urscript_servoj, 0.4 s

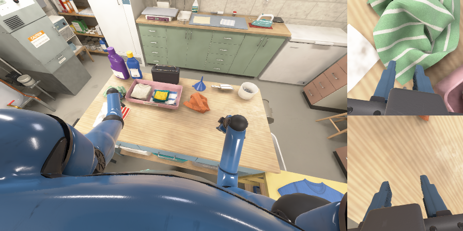R joints -1 0 127 -1 -101 -61, 487 -209 166, 43 0 -90, 80 -46 38, 51. L joints 35 39 42 -8 -49 15, 627 623 34, 37 39 -84, 72 -69 0, 32. Torso joints 805. Base. Camera 98 15 816, 52 11 -85, 21 -98 0
servoj([-0.0237, -0.0052, 2.2237, -0.0141, -1.7713, -1.0699]) # right
rq_move(117) # right
servoj([0.6046, 0.6816, 0.7262, -0.1452, -0.8556, 0.2690]) # left
rq_move(168) # left
set_torso([0.805])
set_base([0.000, 0.000, 0.0000])

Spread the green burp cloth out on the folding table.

servoj([0.5935, 0.7043, 0.6582, -0.2022, -0.7794, 0.3506]) # left
set_base([0.000, 0.000, 0.0003])
